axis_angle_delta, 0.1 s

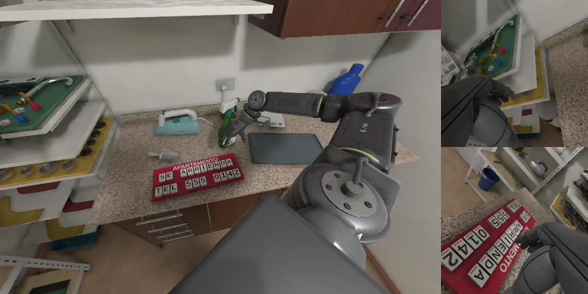R 402 -384 1057, 0 0 -100, 33 94 0, 81, tips 13 -10 103, 18 89 104, 3 89 106, -10 90 102, -23 87 86. L 546 164 1296, 0 0 -100, -100 0 0, 81, tips 13 10 103, 18 -89 104, 3 -90 105, -11 -90 102, -24 -88 86. Base. Head -41 48. Camera 113 -53 1524, 50 -44 -75, -66 -75 0

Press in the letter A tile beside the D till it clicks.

done
